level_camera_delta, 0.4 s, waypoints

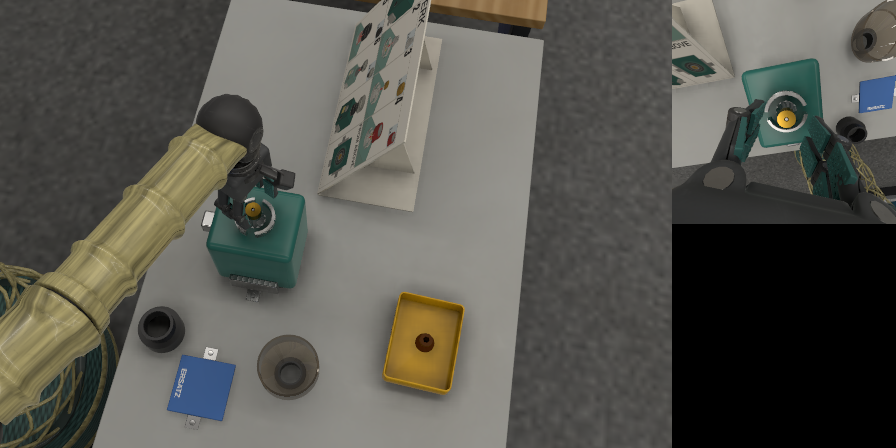R -136 1044 482, 0 100 1, -61 1 -79, 58. Camera 1275, 0 92 39, 100 0 0

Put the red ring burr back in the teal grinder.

R449493640499445500516
